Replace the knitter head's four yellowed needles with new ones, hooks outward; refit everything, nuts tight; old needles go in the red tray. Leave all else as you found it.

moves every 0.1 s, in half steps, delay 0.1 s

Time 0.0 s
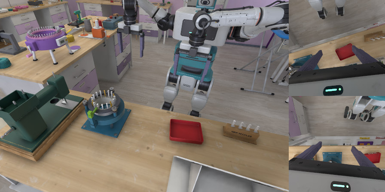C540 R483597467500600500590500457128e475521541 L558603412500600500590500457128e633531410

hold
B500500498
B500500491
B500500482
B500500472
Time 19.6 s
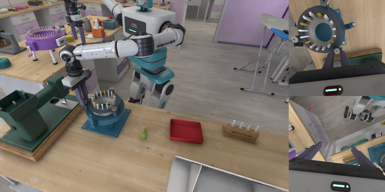C540 R390597515500600500566500425128e413521586 L425633395500600500482500402022e500557398

L502500502500398500500e498490502
L503500504500398500500
L503500504500400500500
L503500504502400500500
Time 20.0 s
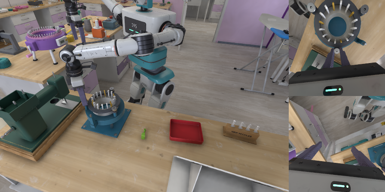C540 R390597515500600500566500425128e413522586 L425633395500600499556500417022e500555399

L503500504502398500500e498490502
L503500504502398500500
L501500504502398500500
L501500506500398500500e498492502
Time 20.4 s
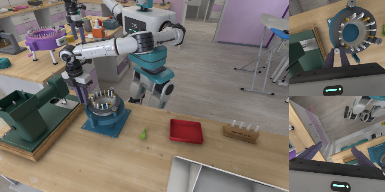C540 R390597515500600500566500425128e413521586 L425633394500600499598500481022e499554399

L501500506500400500500
L501500504502400500500e499488504
L501500504502398502500
L499502504500398502500
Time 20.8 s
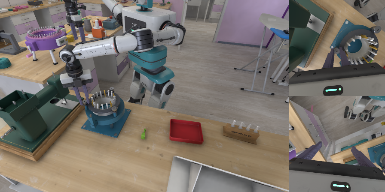C540 R390597515500600500566500425128e412521586 L426633394500600500583500555022e499551400

L499502504500400500500
L499502504500406500510e497492505
L499502504500442502508
L499502504500480500500
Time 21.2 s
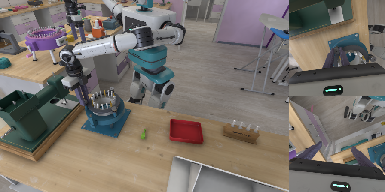C540 R390597515500600500566500425128e412521586 L426633395500600500534500594022e499550400

L498502502500498500500
hold
hold
L500498500500508500500
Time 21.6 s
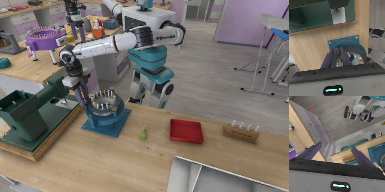C540 R390597515500600500566500425128e412521586 L425633395500600500533500594030e499550400

L500498500500544500500
L500500500500582500500e502506498
L500502500500598500500
L500500500500602500500
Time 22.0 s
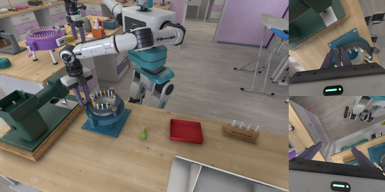C540 R390597515500600500566500425128e413521586 L425633395500600500576500565030e499552400

L500500500500604500500e502506498
L500500500500602500500
L500500500500602500500
L500500500500602500500e500506498
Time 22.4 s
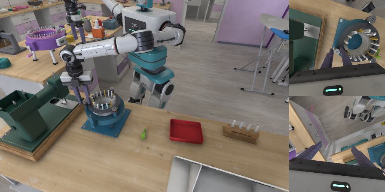C540 R390597515500600500566500425128e413522586 L425633395500600500600500502030e500553399

L500500500500602500500
L500500500500602500500
L500500500500602500500e500506498
L500500498500602500500
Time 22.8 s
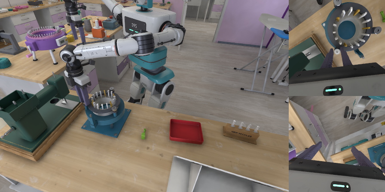C540 R390597515500600500566500425128e413521586 L425633395500600500565500424030e500555398

L500500500500602500500
L500502500500602500500e500504500
L500500500498604500500
L500498500498604500500
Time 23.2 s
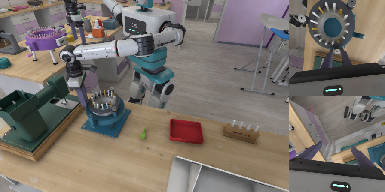C540 R390597515500600500566500425128e413521586 L425633395500600500492500400030e500556398

L500500500500602500500
L500502500500602500500e498502500
L500500500500602500500
L500498500500602500500
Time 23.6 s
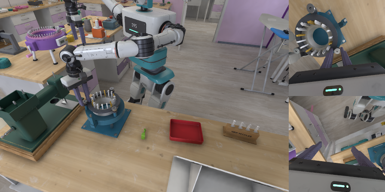C540 R390597515500600500566500425128e413522586 L425633395500600500424500435030e500558398

L500500500500602500500
L500500500500602500500e498502500
L500502500498602500500
L500500500498596502500
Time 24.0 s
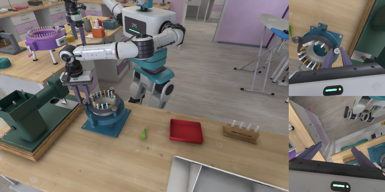C540 R390597515500600500566500425128e413521586 L425633395500600500400500508030e500559398

L500500500500558500500
L500500498500520500500
hold
L500500500500500500470
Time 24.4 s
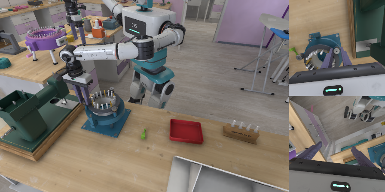C540 R390597515500600500566500425128e413521586 L425633395500600500406500534030e500560398

hold
hold
hold
hold
hold
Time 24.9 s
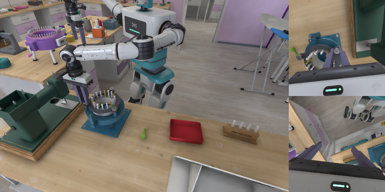C540 R390597515500600500566500425128e413521586 L426633395500600500406500534022e500560398

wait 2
L500500500500456500500e498488502
L500500500500412500500
L500500500500398500500
L500500500500398500500
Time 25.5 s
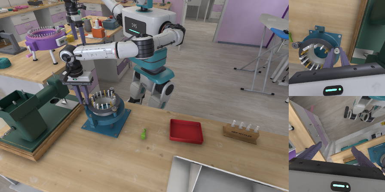C540 R390597515500600500566500425128e413522586 L425633395500600500402500482022e500559398

L500500500500398500500e500496500
L500500500500398500500
L502500500500398500500e500488502
L502500502500396500500
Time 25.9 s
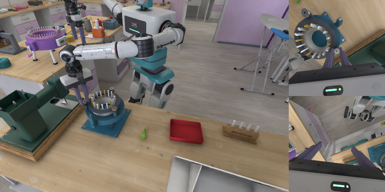C540 R390597515500600500566500425128e412521586 L425633395500600500443500418022e500557398

L502500502500396500500
L502500502500398500500
L502500502500398500500e500494500
L503500504500398500500
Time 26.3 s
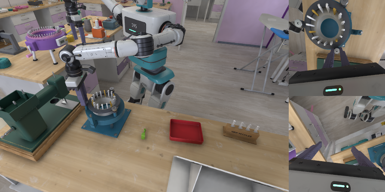C540 R390597515500600500566500425128e413521586 L425633395500600500518500402022e500556398

L503500504500398500500e500488502
L503500504500398500500
L503500504500398500500
L503500504500398500500e498490502
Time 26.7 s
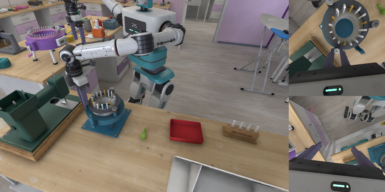C540 R390597515500600500566500425128e413522586 L425633394500600500583500444022e500555399

L501500506500398500500
L501500506500398500500
L501500506500398500500e498492502
L501500506500398500500
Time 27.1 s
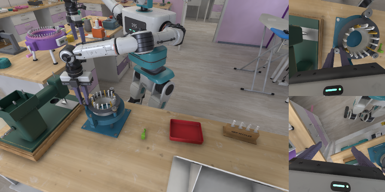C540 R390597515500600500566500425128e413521586 L425633394500600499598500519022e500553399

L499500506502398500500e497490505
L499500504500398500500
L499500504500398500500
L499500504500406502510e498488502
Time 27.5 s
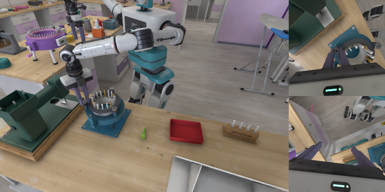C540 R390597515500600500566500425128e413521586 L426633395500600500556500583022e499551400

L499500504500442502508
L499502504500480500500
hold
L500500498500508500500
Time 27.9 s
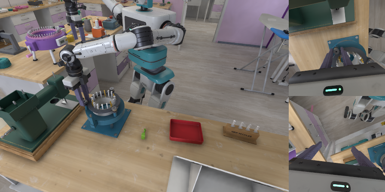C540 R390597515500600500566500425128e412521586 L426633395500600500533500594030e499550400

L500500498500544500500
L500500500500582500500
L500500500500600500500e504506497
L500498500500602500500
